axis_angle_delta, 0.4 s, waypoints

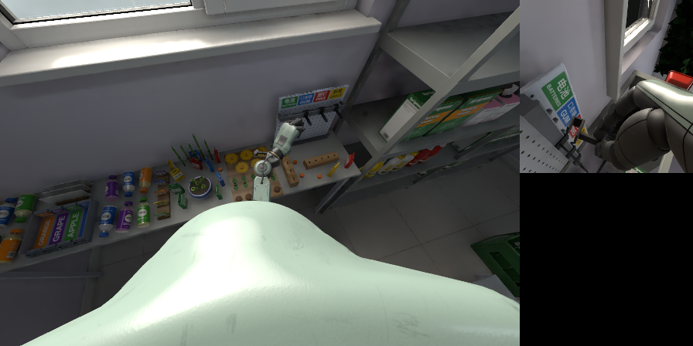R 637 -262 1101, 55 -76 -35, 32 -19 93, 0, tips 20 48 148, 31 65 150, 9 66 150, -14 52 67. Base. Camera 96 -10 1679, 50 -7 -87, -14 -99 0

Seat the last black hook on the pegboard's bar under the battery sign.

position: 3.7 0.6 1.0; rotation: -0.71 -0.49 -0.51 15.3; thumb: 0.3 2.6 -1.1; index: -0.3 -1.2 -0.5; middle: -0.1 -1.1 -0.6; ring: 0.0 0.0 0.0
base: 0.0 0.0 0.0
